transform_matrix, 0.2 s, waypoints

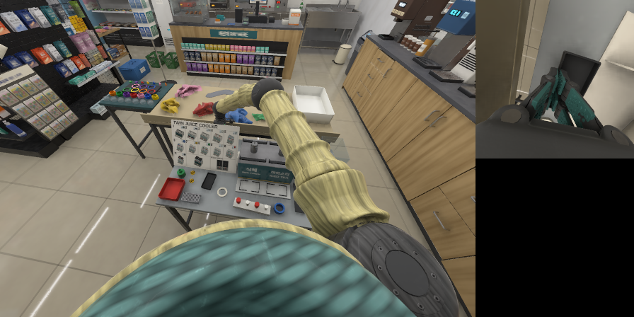R 974 -229 60, 0 0 -100, -88 48 0, 2. Base. Head -21 50. Camera 122 -28 852, 60 -23 -77, -35 -94 0
matrix: -0.477 -0.879 0.002 0.974 -0.879 0.477 -0.004 -0.229 0.003 -0.004 -1.000 0.060; gripper: 0.002
base: 0.000 0.000 0.000
head: -0.362 0.880

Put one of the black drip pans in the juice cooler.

matrix: -0.471 -0.882 0.001 0.974 -0.882 0.471 -0.003 -0.229 0.002 -0.003 -1.000 0.160; gripper: 0.000
base: 0.000 0.000 0.001
head: -0.360 0.880
